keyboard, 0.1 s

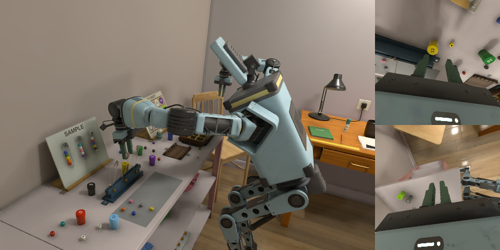R 273 495 1801, 0 100 1, 92 0 -39, 13. L -213 592 1062, 17 98 -4, 26 0 96, 42. Base. Camera 677, 3 38 93, 100 -8 0

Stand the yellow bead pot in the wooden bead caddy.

L> a2 f3 s5
